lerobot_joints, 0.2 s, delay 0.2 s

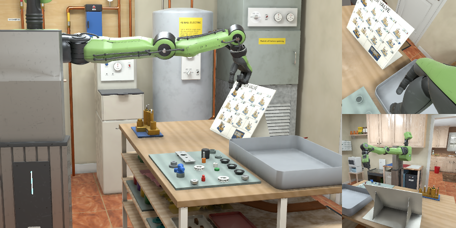R joints 110 96 18 -95 -39, 40 -797 1132, -3 32 -95, 55 -79 -28, 10, tips 15 29 125, 15 65 125, 6 43 74, -10 40 66. Torso joints 743. Base. Camera -1992 -330 1401, 98 -10 -18, -10 -100 0
{"j1.pos": 109.7, "j2.pos": 96.4, "j3.pos": 17.6, "j4.pos": -94.9, "j5.pos": -39.1, "grip.pos": 11, "thumb_x.pos": 15.0, "thumb_y.pos": 28.7, "thumb_z.pos": 124.6, "index_x.pos": 15.0, "index_y.pos": 64.8, "index_z.pos": 125.3, "middle_x.pos": 6.5, "middle_y.pos": 43.2, "middle_z.pos": 73.9, "ring_x.pos": -10.0, "ring_y.pos": 40.2, "ring_z.pos": 65.8, "t1.pos": 742.9, "forward.pos": 0.0, "left.pos": 0.0, "turn_left.pos": 0.0}

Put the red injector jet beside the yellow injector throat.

{"j1.pos": 118.1, "j2.pos": 106.4, "j3.pos": 21.4, "j4.pos": -95.3, "j5.pos": -49.8, "grip.pos": 11, "thumb_x.pos": 15.2, "thumb_y.pos": 28.7, "thumb_z.pos": 124.7, "index_x.pos": 14.7, "index_y.pos": 64.9, "index_z.pos": 125.3, "middle_x.pos": 6.4, "middle_y.pos": 43.3, "middle_z.pos": 74.1, "ring_x.pos": -10.0, "ring_y.pos": 40.2, "ring_z.pos": 66.6, "t1.pos": 742.9, "forward.pos": 0.0, "left.pos": 0.0, "turn_left.pos": 0.0}
